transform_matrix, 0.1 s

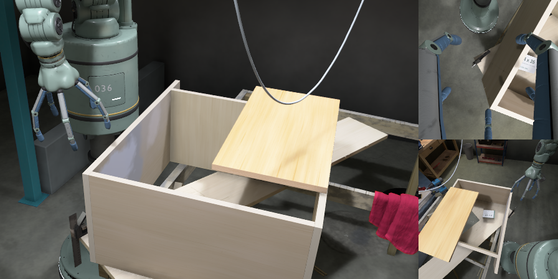R 479 -173 1156, -13 20 -97, 91 40 -5, 165, tips 0 -87 191, 85 -28 192, 53 73 192, -52 72 192, -85 -28 192. Camera 1615 -342 1753, -78 39 -49, 42 91 5
matrix: -0.382 0.914 -0.135 0.479 0.894 0.403 0.196 -0.173 0.234 -0.045 -0.971 1.156; gripper: 0.165; thumb: 0.000 -0.087 0.191; index: 0.085 -0.028 0.192; middle: 0.053 0.073 0.192; ring: -0.052 0.072 0.192; little: -0.085 -0.028 0.192

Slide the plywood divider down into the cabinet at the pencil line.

matrix: -0.264 0.942 -0.209 0.479 0.915 0.313 0.255 -0.134 0.305 -0.124 -0.944 1.169; gripper: 0.150; thumb: 0.000 -0.083 0.192; index: 0.075 -0.024 0.192; middle: 0.047 0.064 0.192; ring: -0.045 0.063 0.192; little: -0.075 -0.025 0.192
